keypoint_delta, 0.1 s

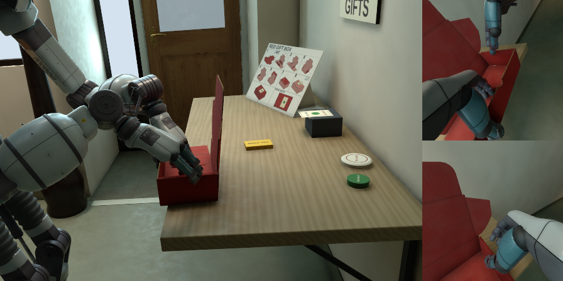R -89 415 873, 42 84 35, 65 -1 -76, 37, tips 21 29 153, 29 88 155, 6 86 154. L -155 489 1044, -8 100 5, -80 -10 59, 80, tips 21 -8 153, 30 -108 155, 6 -109 154. Base. Camera 517, -2 36 93, 100 7 0

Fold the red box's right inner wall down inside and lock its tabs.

R518505478478485531500492535t500496500i500505500m500504500 L504526499481487515487506512t500500501i499511500m500487502 B500500500
